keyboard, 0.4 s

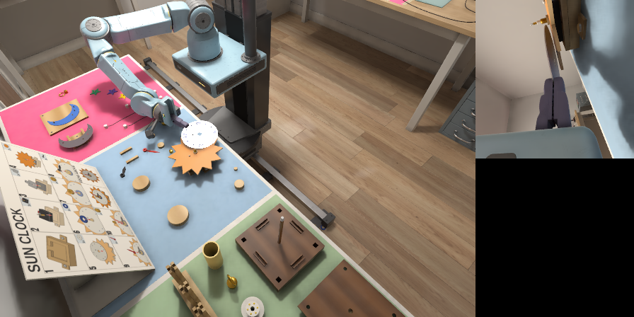R -221 672 678, 81 9 -58, -7 100 6, 0. Base. Camera 1525, -5 79 62, 100 6 0

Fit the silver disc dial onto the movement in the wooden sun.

> a1 r35 s6 q1
